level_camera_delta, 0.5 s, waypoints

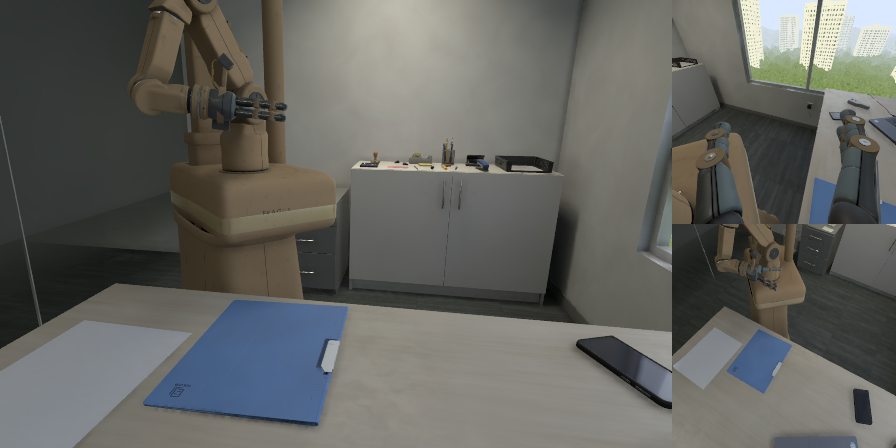R -112 -2 793, 97 14 19, 20 -6 -98, 106, tips 0 -63 122, 10 62 123, -10 62 123. Camera 1107, 0 26 97, 100 -1 0

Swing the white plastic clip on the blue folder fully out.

R502512511505490509500
